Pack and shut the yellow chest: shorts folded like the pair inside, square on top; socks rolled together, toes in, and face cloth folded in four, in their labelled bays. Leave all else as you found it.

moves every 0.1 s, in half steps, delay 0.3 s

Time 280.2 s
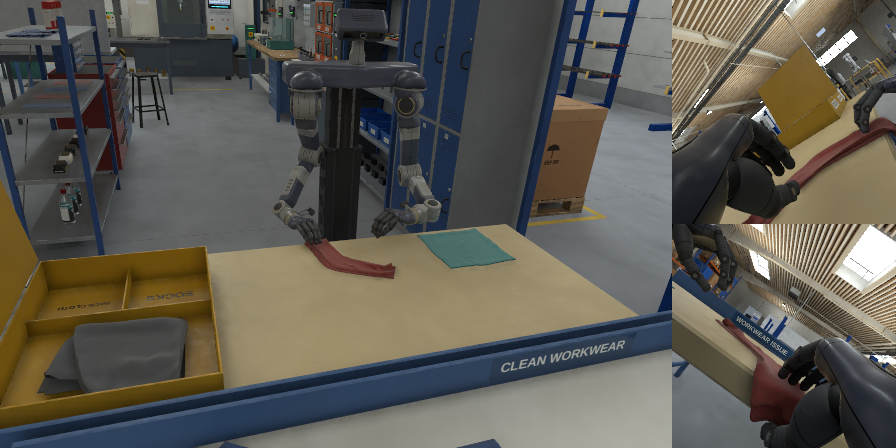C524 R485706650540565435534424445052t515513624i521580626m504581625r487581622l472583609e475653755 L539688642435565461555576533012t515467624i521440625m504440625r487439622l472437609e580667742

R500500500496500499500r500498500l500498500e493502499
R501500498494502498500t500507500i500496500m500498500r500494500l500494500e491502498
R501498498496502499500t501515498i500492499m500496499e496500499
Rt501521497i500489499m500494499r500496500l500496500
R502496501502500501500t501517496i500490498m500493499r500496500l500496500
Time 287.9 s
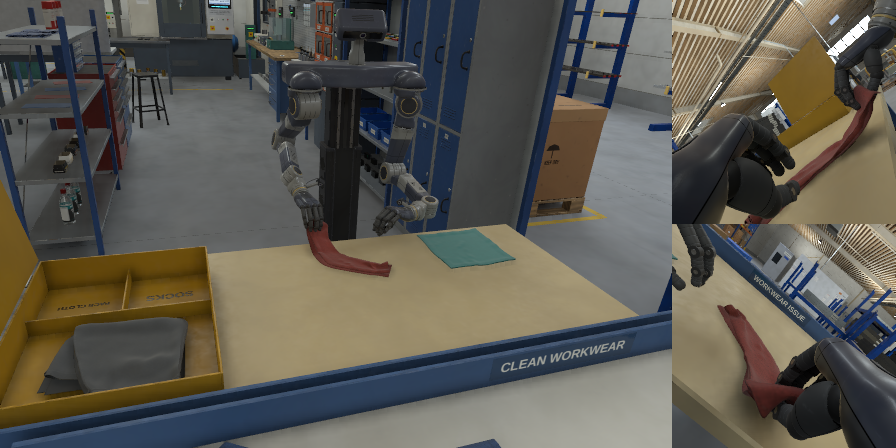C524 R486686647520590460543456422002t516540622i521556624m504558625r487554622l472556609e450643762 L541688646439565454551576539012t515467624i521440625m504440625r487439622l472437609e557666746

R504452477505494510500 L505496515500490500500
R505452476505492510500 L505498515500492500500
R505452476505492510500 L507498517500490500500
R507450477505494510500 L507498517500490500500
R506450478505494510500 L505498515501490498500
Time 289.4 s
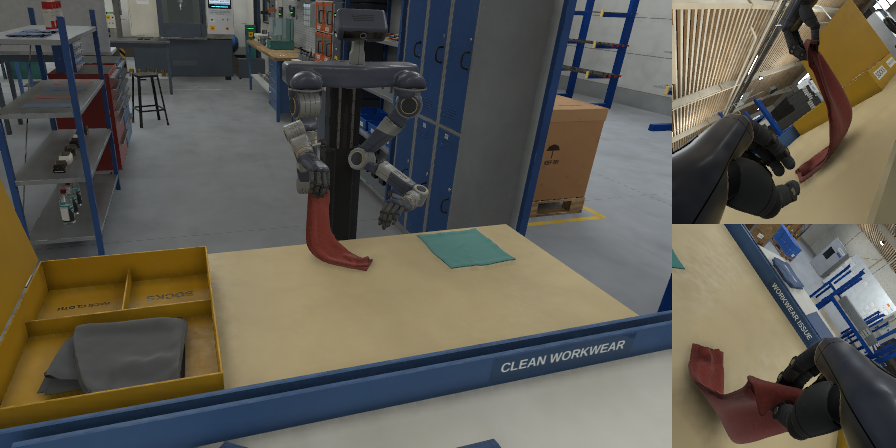C524 R488647630502596471566477428002t516540622i521556624m504558625r487554622l472556609e479666699 L547686657456566439538575554012t515467624i521440625m504440625r487439622l472437609e527652748

R499462492499496504500e442488444 L504498511501494498500e482486490
R498470496500496503500e419492462 L504498511500494500500e487488491
R500472497500496503500e421486466 L502498510500494500500e487488491
R501468496500496503500e418476460 L504498511500494500500
R500462494502494504500e416466453 L505498512500492500500
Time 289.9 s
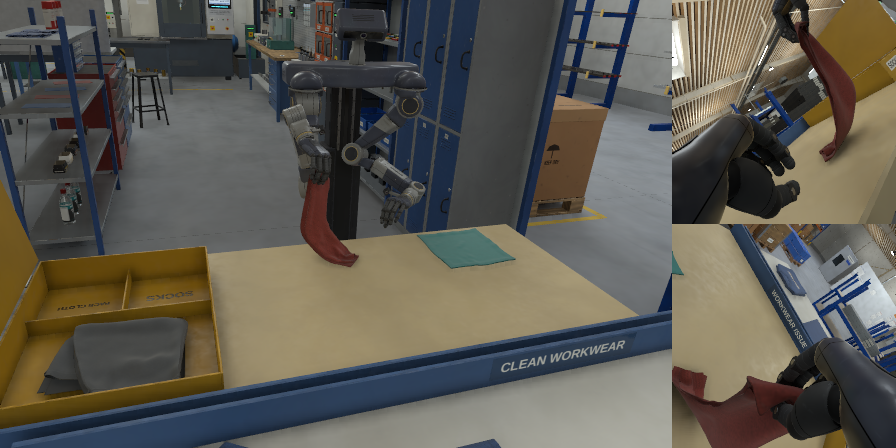C524 R487635627499596471571481432002t516540622i521556624m504558625r487554622l472556609e472661680 L548686660462566436534575557012t515467624i521440625m504440625r487439622l472437609e520647745

R498460493500494506500e426458454 L505498512500492500500
R498460493499494504500e438458459 L505498512500492500500
R498462496500494503500e449458464 L505498512500492500500
R500464497500496503500e459460467 L505498512500494500500
R500466497500496503500e465462473 L505500510500494500500
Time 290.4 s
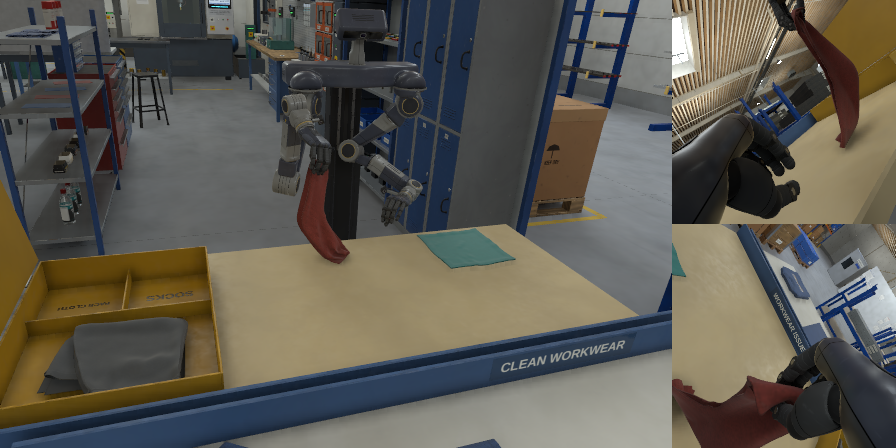C524 R486625624496596472575484436002t516540622i521556624m504558625r487554622l472556609e452651668 L549686663466566433530575559012t515467624i521440625m504440625r487439622l472437609e516643744

R500470497500496503500e467466477 L503500508500494500500
R500482500499498502500e479480487 L502498507
hold
hold
hold
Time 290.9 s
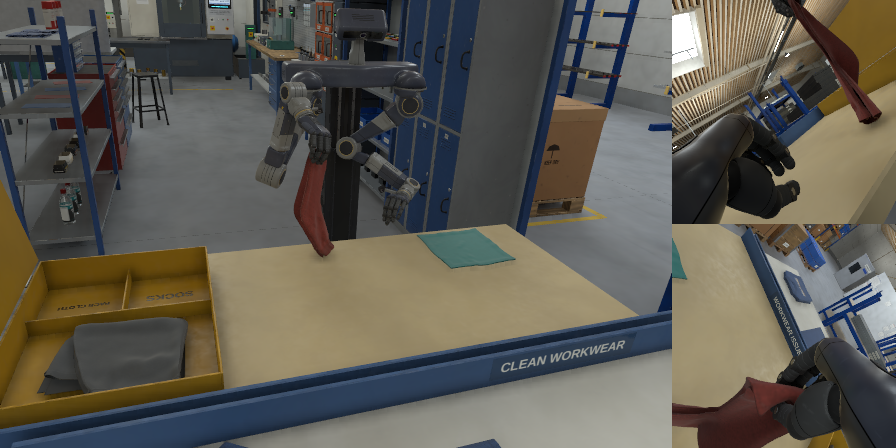C524 R486617623494596472578487439002t516540622i521556624m504558625r487554622l472556609e442641661 L550686665471567431526575561012t515467624i521440625m504440625r487439622l472437609e514641744

hold
L502500501
R503498503 L504500501
hold
L503500503
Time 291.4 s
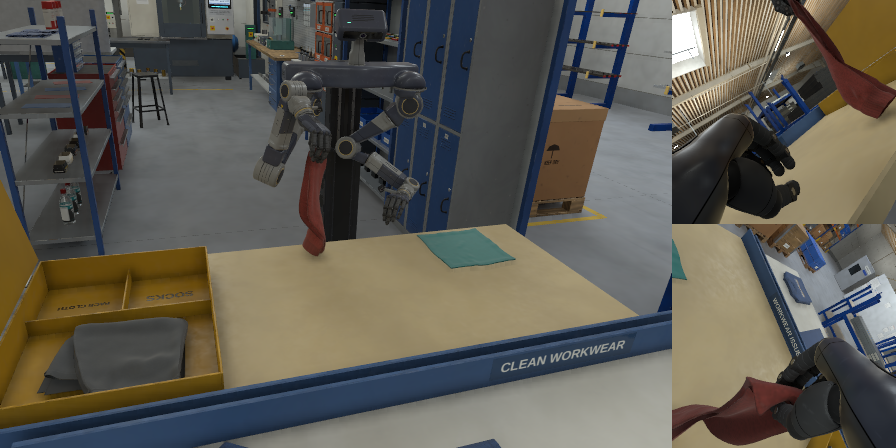C524 R486617623495596472578486439002t516540622i521556624m504558625r487554622l472556609e442642662 L550686665471567431526575561012t515467624i521440625m504440625r487439622l472437609e514641744

hold
hold
hold
hold
hold
